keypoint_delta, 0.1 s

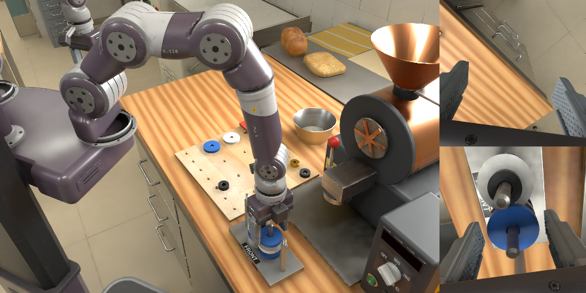R 69 744 589, -1 100 0, 87 0 49, 68. L -417 531 1055, 0 100 0, -90 0 44, 94. Base. Camera 847, -4 63 78, 100 7 0

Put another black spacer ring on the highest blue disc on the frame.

R486476530506500492496500508 L500500500499500500499500500 B500500500
